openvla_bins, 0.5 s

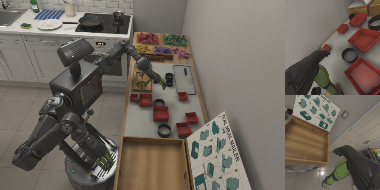R -187 274 906, -5 72 69, 90 33 -28, 96, tips 15 -12 123, 21 106 124, 4 106 125, -13 107 122, -28 104 102. L 89 -57 1550, -4 72 69, -98 -17 13, 96, tips 15 26 115, 21 -119 115, 4 -121 117, -13 -121 113, -27 -114 95. Base. Camera 1140, 5 -72 -69

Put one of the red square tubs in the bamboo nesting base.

129 129 128 128 128 128 255 128 128 128 128 128 128 128 128 128 128 128 128 128 128 128 148 201 69 129 112 113 255 128 128 128 128 128 128 128 128 128 128 128 128 128 128 128 128 128 128
